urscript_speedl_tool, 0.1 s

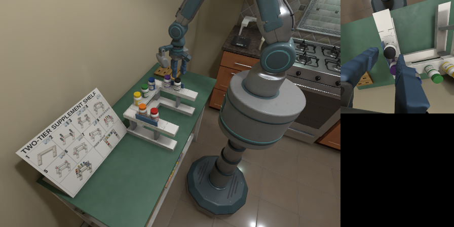R 49 573 844, 0 100 1, -82 0 -58, 45. Base. Camera 844, 3 72 69, 100 -4 0

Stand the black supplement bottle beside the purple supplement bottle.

speedl(in_tool([0.030, 0.072, -0.140, 0.00, 0.00, 0.00]), a=5)
rq_move(14)
set_base([0.000, 0.000, 0.00])
